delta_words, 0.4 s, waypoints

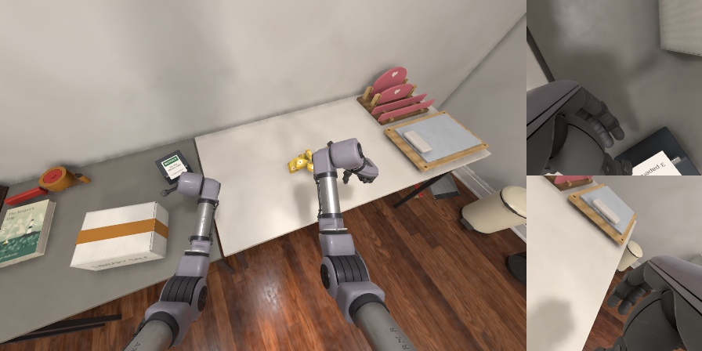R 336 620 375, 5 100 -7, 94 -2 33, 47, tips 15 16 124, 23 78 125, 5 78 125, -11 40 66, -27 38 59. L -338 716 417, -58 35 73, -24 -94 26, 23, tips 15 -28 125, 22 -66 126, 5 -66 126, -11 -40 66, -27 -37 60. Base. Head 0 58. Camera 807, 0 85 53, 100 0 0

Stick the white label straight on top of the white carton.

R right 0 open 1t500500500i500500500m500500500r500500500l500500500 L left 35 down 12 away 45 cw 2 tipleft 2 close 1t500500500i500500500m500500500r500500500l500500501 B500500500 E501500
